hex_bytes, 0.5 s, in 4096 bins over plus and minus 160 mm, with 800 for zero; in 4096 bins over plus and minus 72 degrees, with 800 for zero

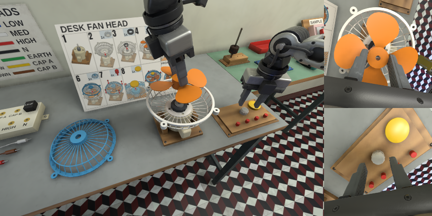R 306 350 350, 0 100 0, 98 0 -20, 42. L 42 202 299, 29 95 10, 33 -1 -94, 37. Base. Head 2 47. Camera 414, 0 73 68, 100 0 0

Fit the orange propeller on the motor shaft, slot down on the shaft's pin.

8008008008008008009F28098268D57FC803819FD3800800800800800
